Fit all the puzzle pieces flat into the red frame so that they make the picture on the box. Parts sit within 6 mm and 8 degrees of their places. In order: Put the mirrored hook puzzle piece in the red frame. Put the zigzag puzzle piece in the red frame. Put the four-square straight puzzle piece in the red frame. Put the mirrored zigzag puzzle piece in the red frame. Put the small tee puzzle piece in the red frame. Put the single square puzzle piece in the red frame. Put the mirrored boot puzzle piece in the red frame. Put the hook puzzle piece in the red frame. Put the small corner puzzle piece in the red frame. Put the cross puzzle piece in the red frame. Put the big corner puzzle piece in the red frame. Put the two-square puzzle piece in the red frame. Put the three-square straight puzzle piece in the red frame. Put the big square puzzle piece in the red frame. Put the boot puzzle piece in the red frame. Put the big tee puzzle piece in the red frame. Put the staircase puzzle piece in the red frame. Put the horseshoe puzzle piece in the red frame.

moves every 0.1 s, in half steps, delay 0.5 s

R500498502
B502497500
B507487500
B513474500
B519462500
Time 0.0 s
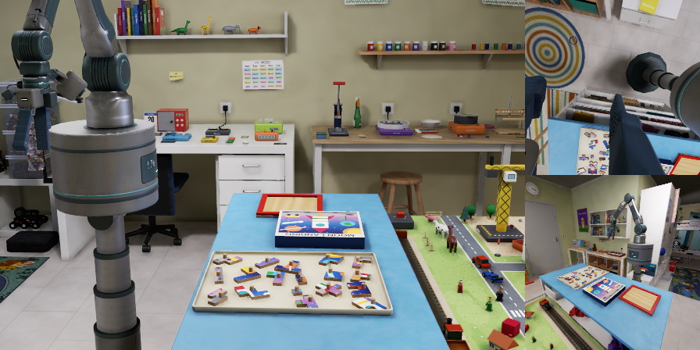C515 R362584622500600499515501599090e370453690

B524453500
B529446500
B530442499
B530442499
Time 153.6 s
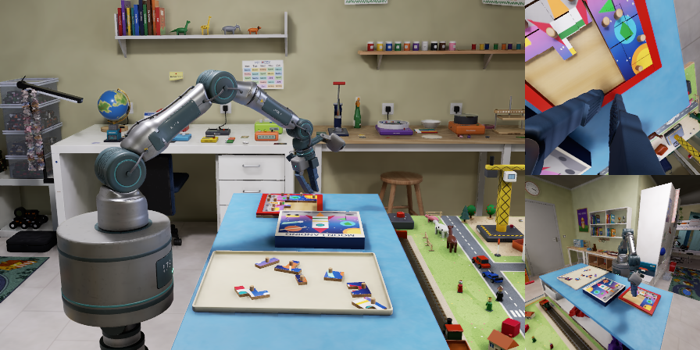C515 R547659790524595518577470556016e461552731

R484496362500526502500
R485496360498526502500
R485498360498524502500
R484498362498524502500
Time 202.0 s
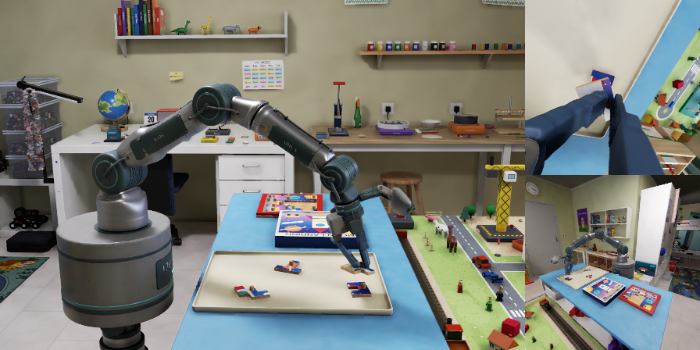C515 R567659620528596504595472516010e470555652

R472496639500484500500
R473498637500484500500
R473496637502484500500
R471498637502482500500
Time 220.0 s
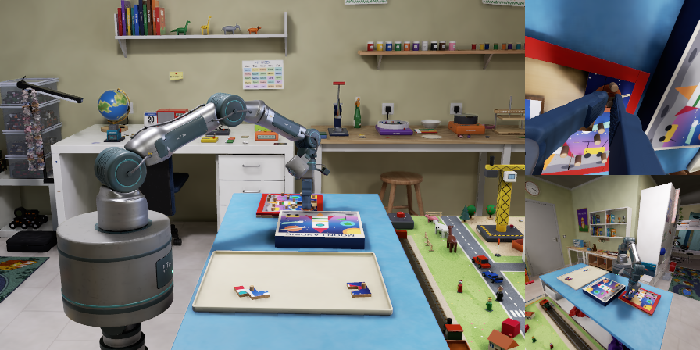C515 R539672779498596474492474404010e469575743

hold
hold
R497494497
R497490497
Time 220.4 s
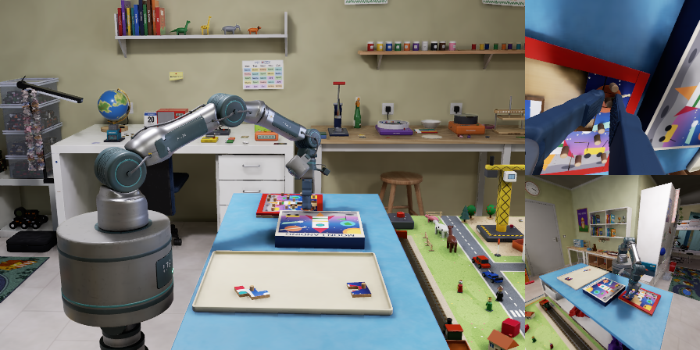C515 R539672779498596474492474404015e469575743

R498478498
R497468497
R495458487500502500500
R489454473500504500500
R485452446500508500500
R476458419500510500500
R470472391500514500500
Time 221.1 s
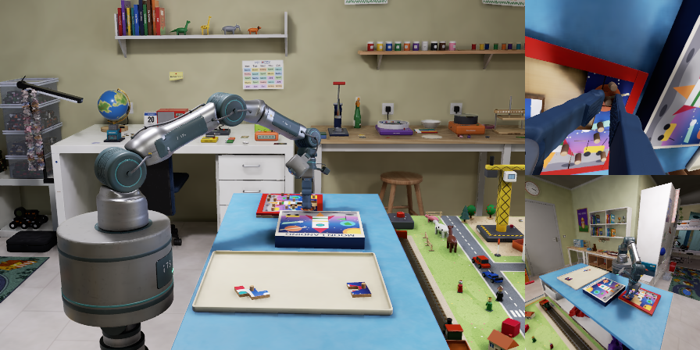C515 R539669779498596474492474404015e468573742

R465484376500514502500
R462494369498516502500
R462496369498516502500
R462496369498516500500
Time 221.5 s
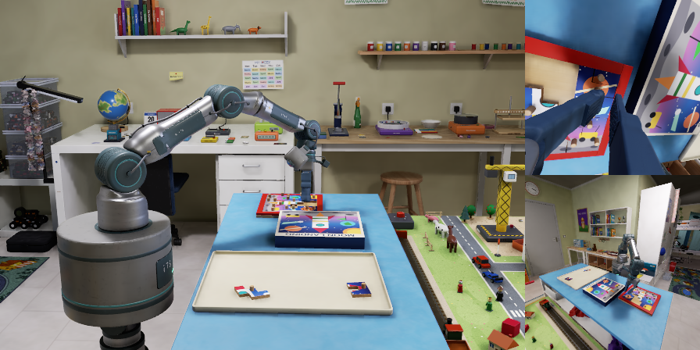C515 R537661772497596474488474404015e466562736

R463494367500514500500
R463496367500514502500
R463496367498514502500
R462496369498516502500
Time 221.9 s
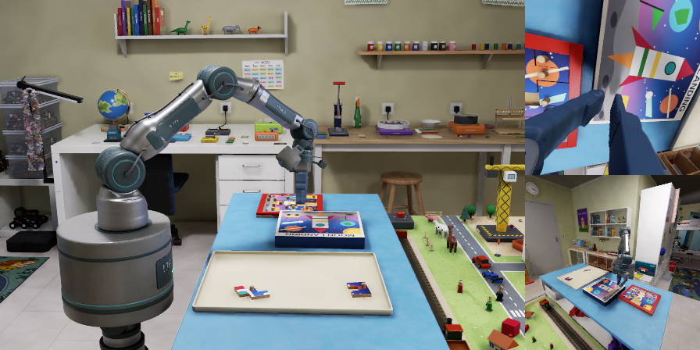C515 R531659747495596474479474406015e462547723

R462496369498516500500
R463496367498514500500
R465498368498514502500
R464496370498514502500
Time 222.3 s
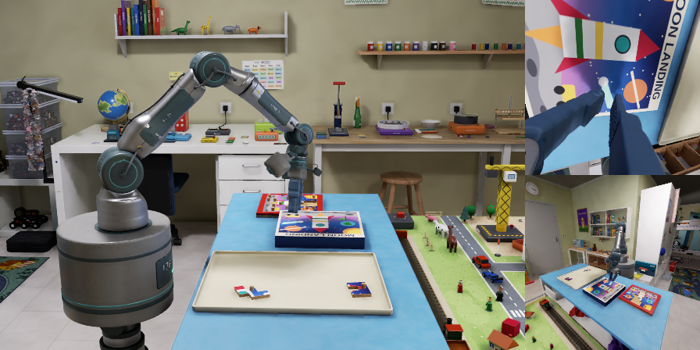C515 R524659721492597475469474408015e458538709

R464498370498516500500
R462496369498514500500
R464496370498514500500
R464496370498514502500
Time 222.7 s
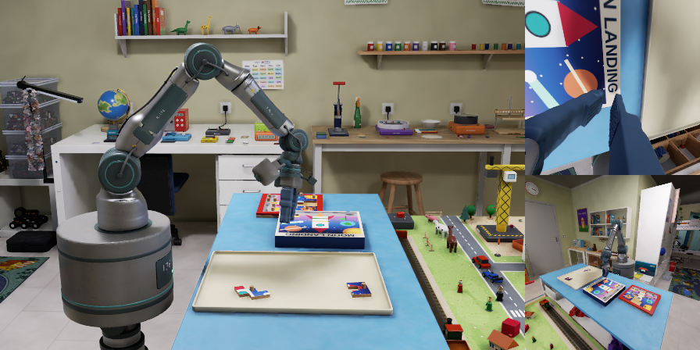C515 R517659694489596476460474412015e455532696

R465498368498516502500
R467498368498516500500
R466498370498514500500
R466498370498514500500
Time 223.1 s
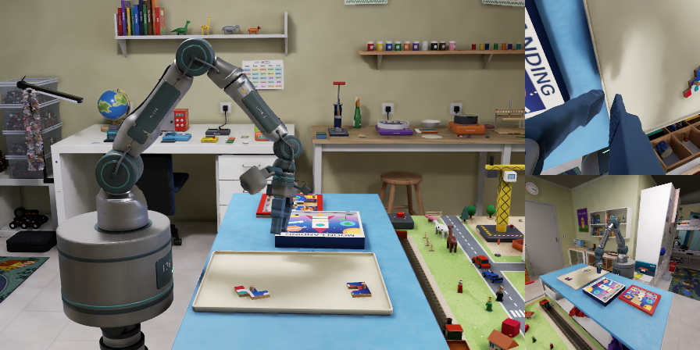C515 R510659668487596477451473417015e451529683

R466500370498514502500
R469508379498516502500
R471518394496516501500
R481528418496514499500
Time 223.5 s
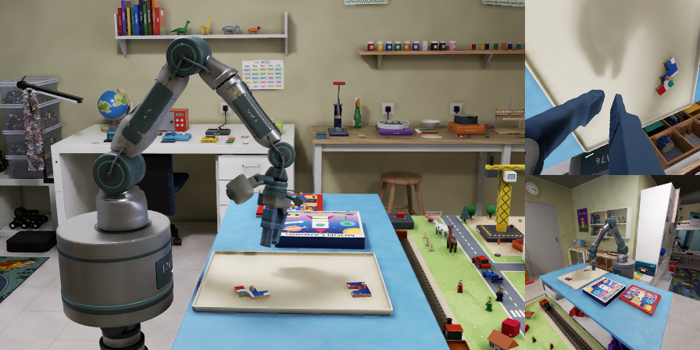C515 R504659645484596479443473422015e450528673

R485536444496510499500
R492532470498508500500
R496524489498506500500
R500512498498504500500
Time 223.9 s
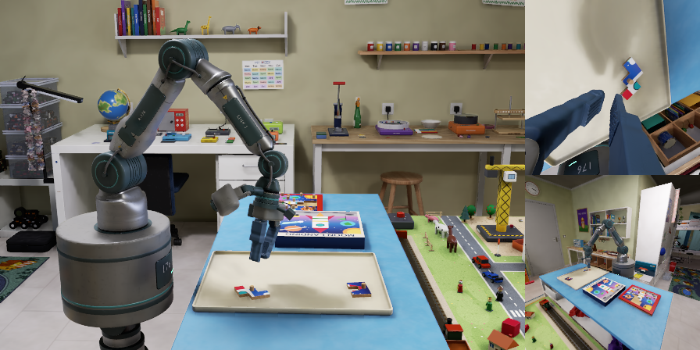C515 R496660617481596481435473429015e448531657

hold
hold
hold
hold
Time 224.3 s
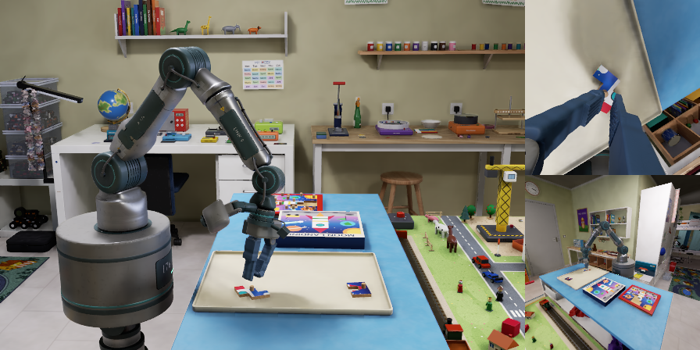C515 R494667606480596481430473435015e451536651

hold
R499498506
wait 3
R500504502
R501510504
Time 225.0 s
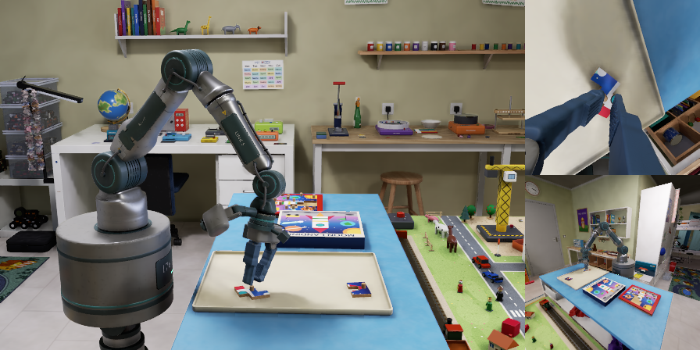C515 R494668606480596481429472436015e452536651

R501516504
R500516502
R500516502
R500512502
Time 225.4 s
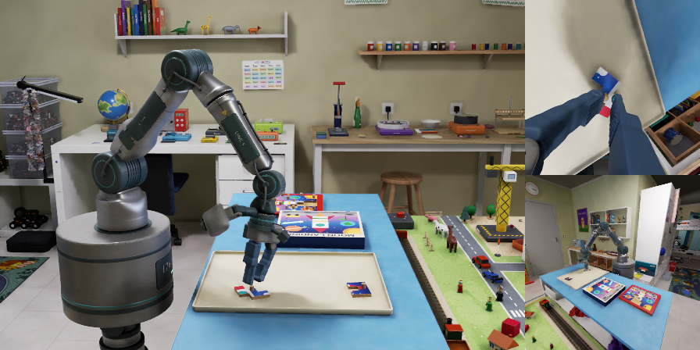C515 R494669606480596481429472436015e452536651

R499506504
R500504502
hold
hold
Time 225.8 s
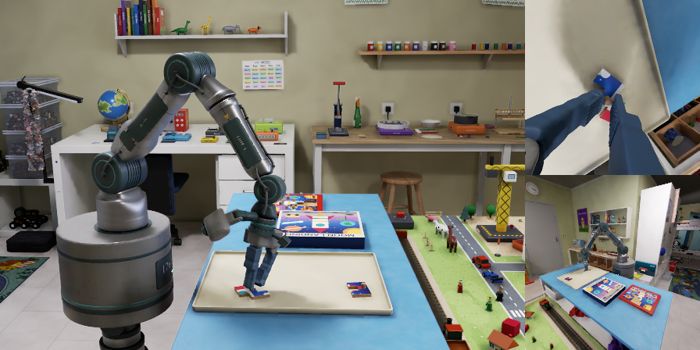C515 R494672606480596481429472436015e454539650

hold
hold
R498498502500500500494
hold
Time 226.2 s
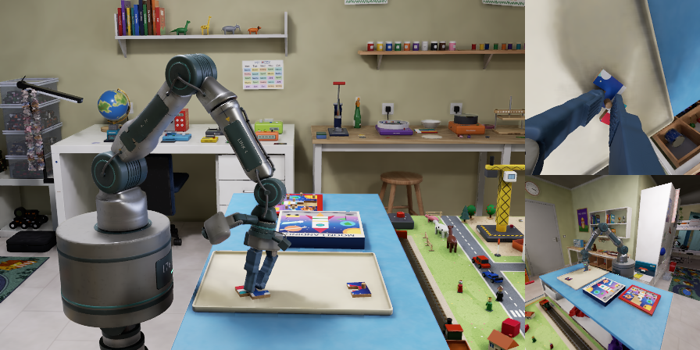C515 R495674606480596481429472436015e455539650

hold
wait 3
R498494502
R498488502
R500476502
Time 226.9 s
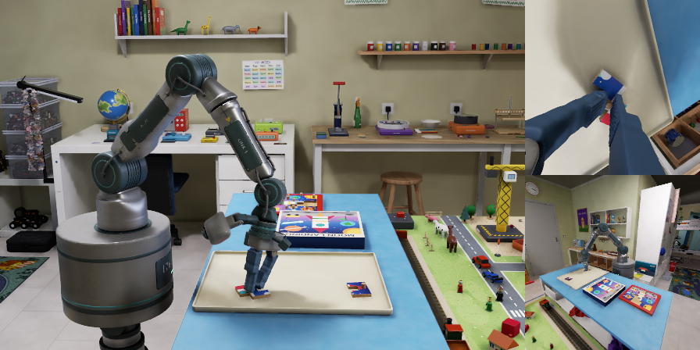C515 R495674606480596481429472436010e455539650

R499464504
R501452513500506498500
R502448527500514500500
R509448555500522500500
R515456583500526500500
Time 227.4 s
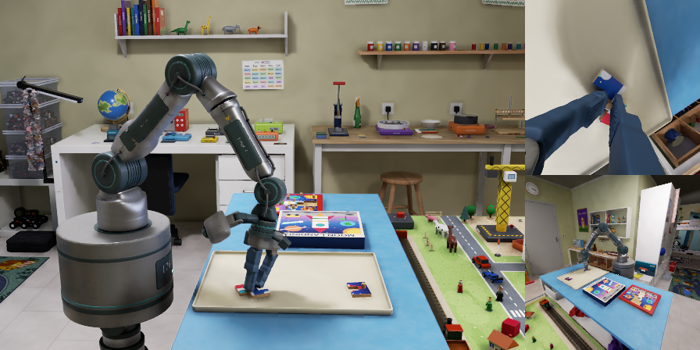C515 R495672606480596481429472436010e454538650

R519470610500532500500
R522486627502538500500
R524496638502540500500
R526498638502540500500
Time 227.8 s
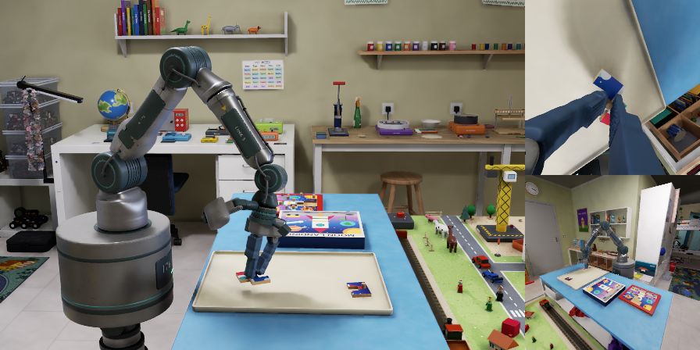C515 R495662612479596483424472442010e450533655

R525498640502540500500
R526498638502540500500
R523500640502540500500
R526500638504540501500
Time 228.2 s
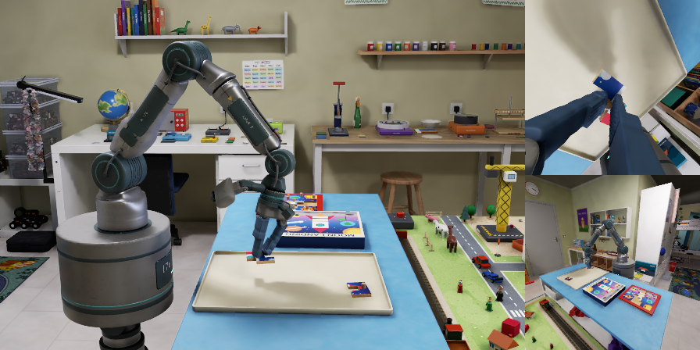C515 R500659635475596488412473462010e451531666

R526500638504540501500
R528500637502540498500
R528500639502540498500
R528498639502540498500
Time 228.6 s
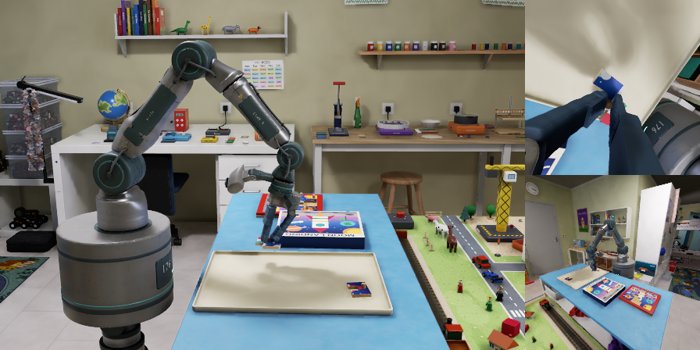C515 R505658660473596494405472484010e454531674

R528498639504540501500
R528498637504540499500
R528500637502542498500
R528500637502542498500
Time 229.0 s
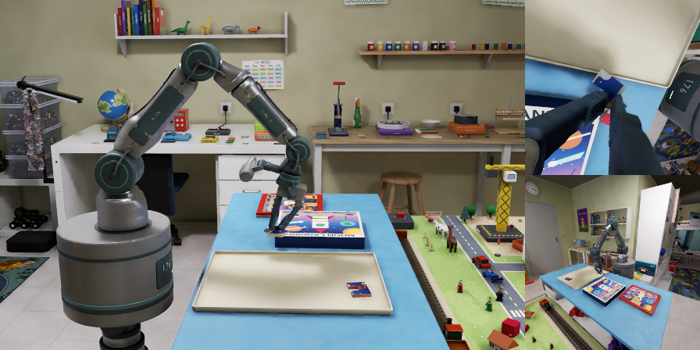C515 R511659691473596503405473514010e458533687

R530500637502540498500
R531500635502540498500
R531500635502540498500
R529500635504540499500
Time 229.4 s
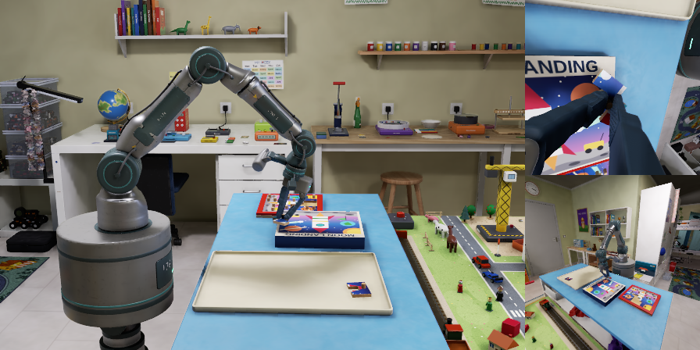C515 R516658719474596511413472540010e460537698

R531500635504540499500
R531498635502540498500
R531500635502540498500
R529502631502540498500
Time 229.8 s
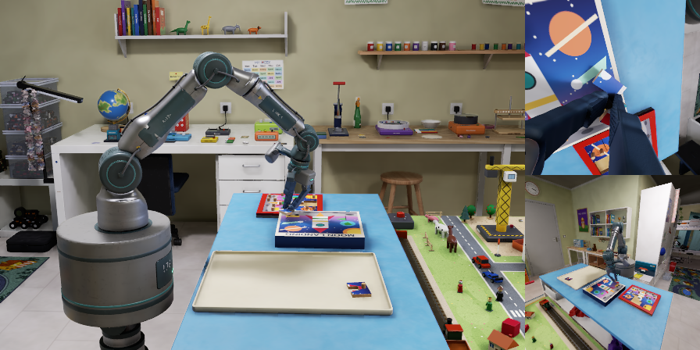C515 R522659747478596518427472562010e463542710

R526510616502538498500
R523518595502532498500
R516526567502526498500
R512528541502518498500
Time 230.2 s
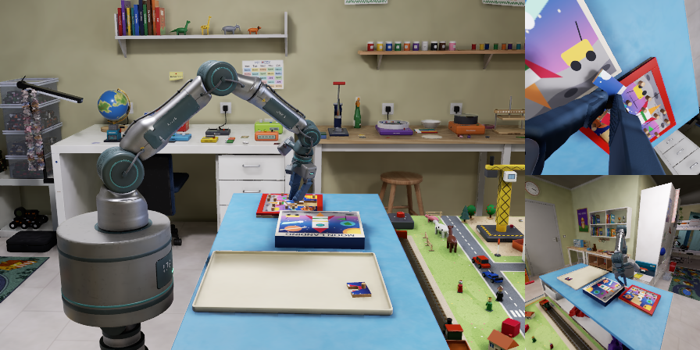C515 R527659771483596523444471578010e464547719

R504530517502510498500
R501528504502504498500
R498516500
hold
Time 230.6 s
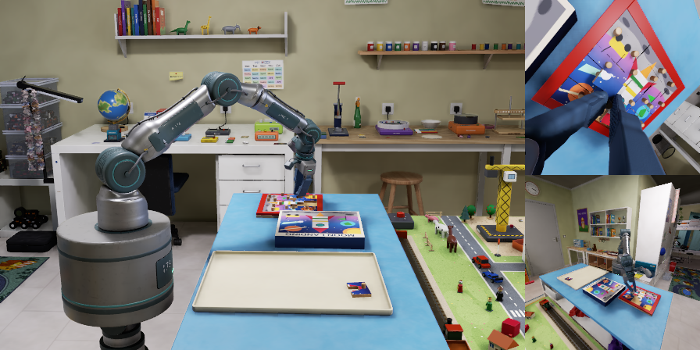C515 R532662794489596527466471589010e467559731

hold
hold
hold
hold
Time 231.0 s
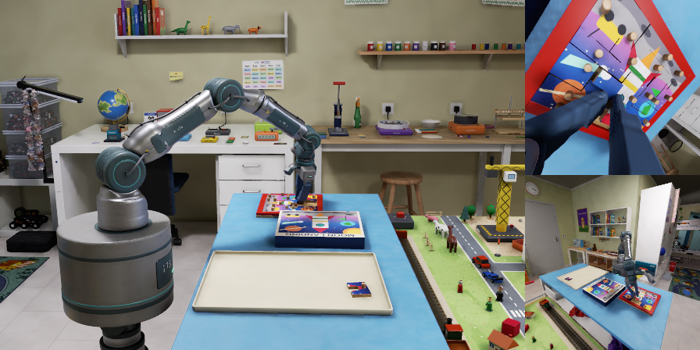C515 R533667797490596528470471591010e468562733

R497496493
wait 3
R498502500502500500500
R498506500504498501500
R498510498
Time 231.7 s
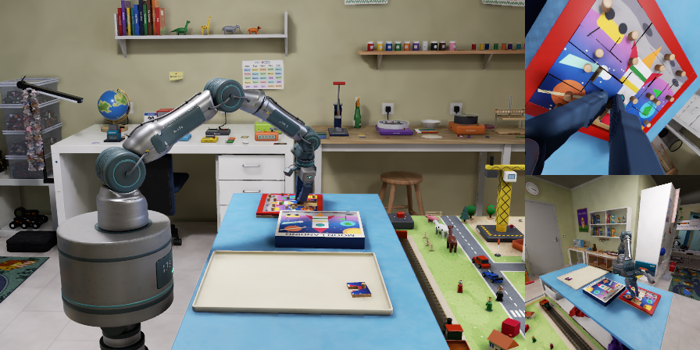C515 R533668796491596528470470591010e468562733

R498508498502500500500
R496508499
R496506499
R496506499
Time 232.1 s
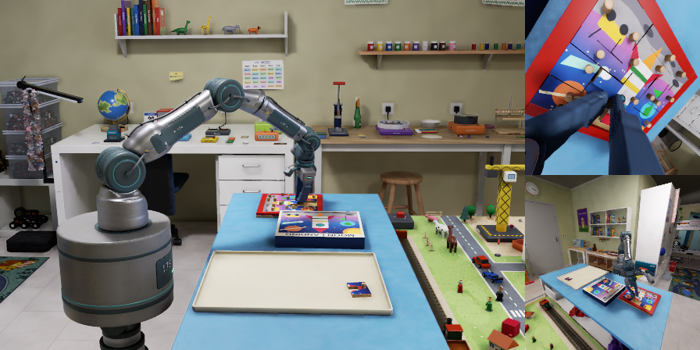C515 R533669796490595529470469590010e468562733

hold
R498500498
hold
hold
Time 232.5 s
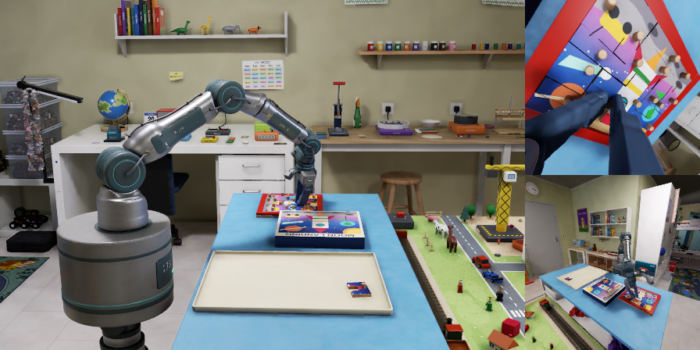C515 R533671796490595530470469590010e469563733

R498498500500502500505
hold
hold
R497498497
hold
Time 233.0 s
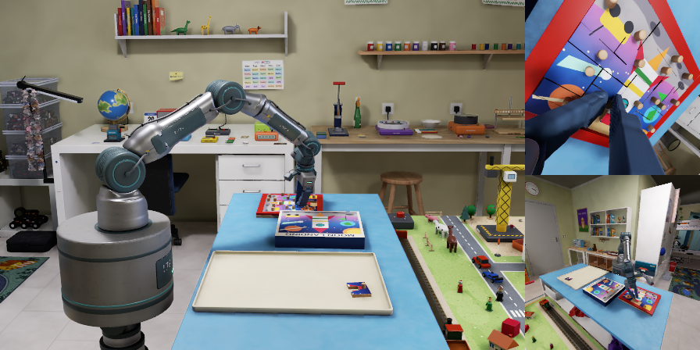C515 R533672796490595530470468590010e469564733

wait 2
R498494500
R498488500
R498478500
R497468497
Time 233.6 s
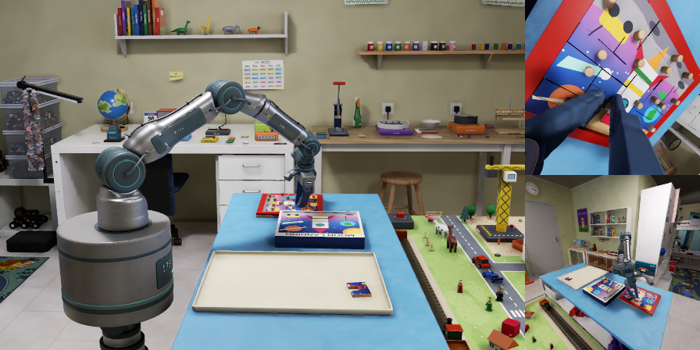C515 R533672796490595530470468590015e469563733

R499458487500502500500
R504452472500506500500
R511452441500510500500
R514460413500514500500
R518474387500518500500
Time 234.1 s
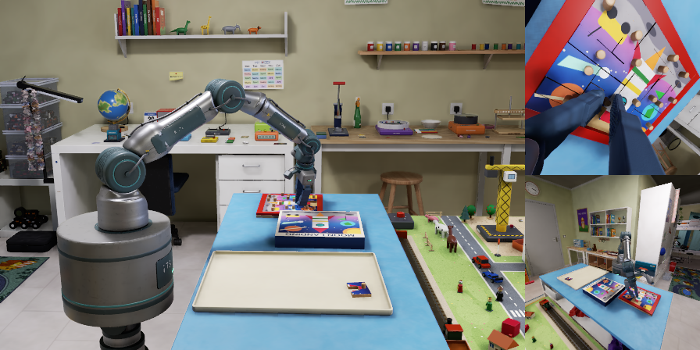C515 R533668796490595530470468590015e468562733

R521486372498520500500
R523494364498520502500
R525496362498520502500
R525498362498520502500
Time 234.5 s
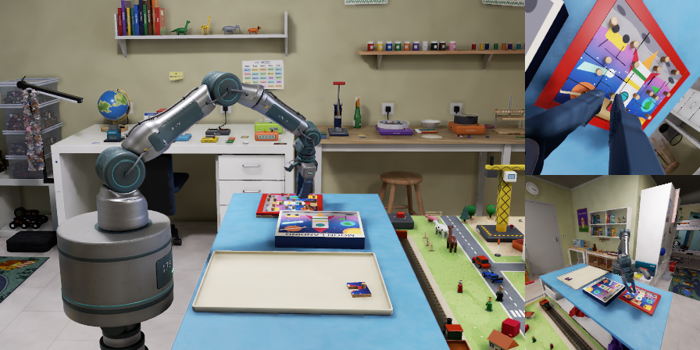C515 R535660786492595531476468592015e466554726

R523498362498520500500
R523498362498520500500
R523496362498520500500
R525496362498520502500
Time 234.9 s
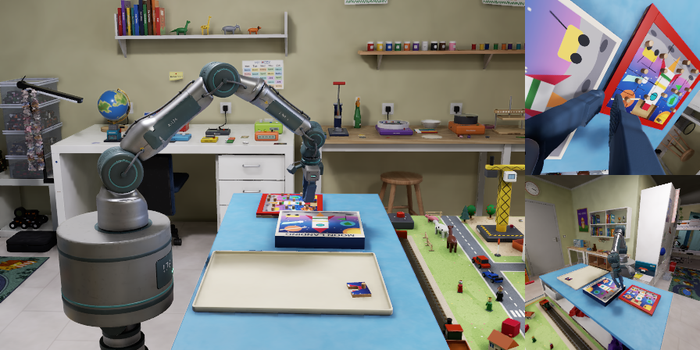C515 R539659763496595531488469594015e466548716

R523498362498520502500
R525498362496520499500
R523498362496520499500
R525496362498520500500
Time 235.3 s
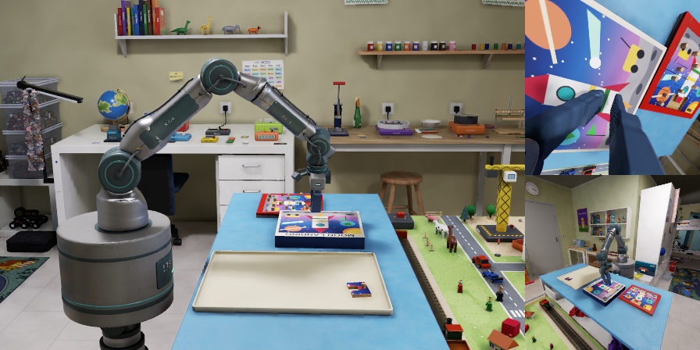C515 R546659732500595531503469595015e468544698

R525498362498520500500
R525498362498520500500
R523498364498520500500
R523498364498520500500
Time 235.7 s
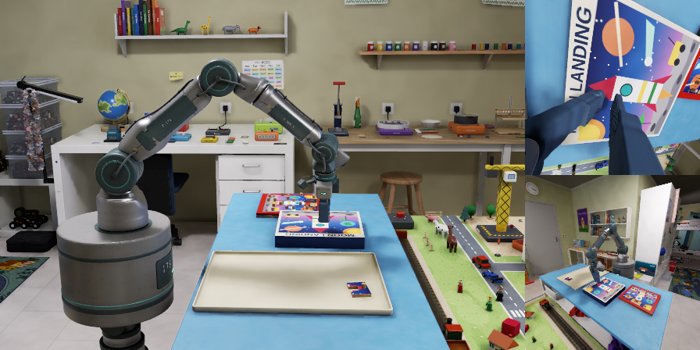C515 R551659704504595530517470594015e469544685

R525498364498520500500
R525498364498520500500
R525498362496520499500
R525498362496520499500
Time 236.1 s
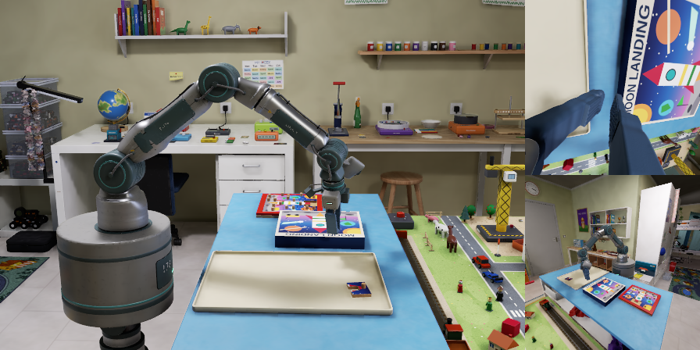C515 R557659676508596529530470591015e471548672

R524500366498520500500
R522508376498522500500
R519516390498520500500
R516526415498518500500
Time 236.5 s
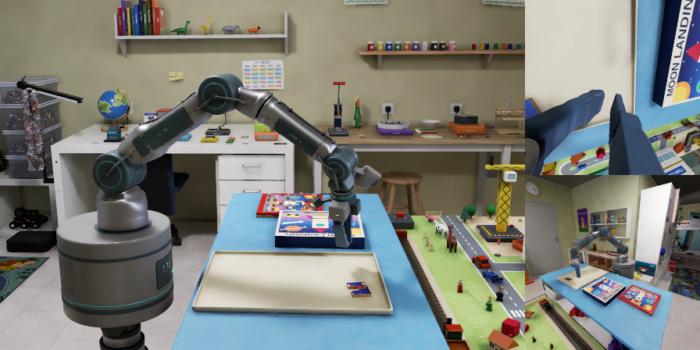C515 R562659648512596526542471586015e473555659

R513534439496516499500
R507532467496514499500
R501524486497510497500
R498510498
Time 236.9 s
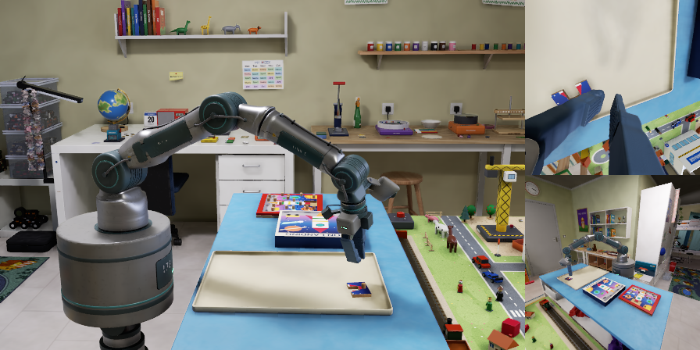C515 R567660623515596524554472579015e476568646

hold
R500496502500500500500
hold
hold
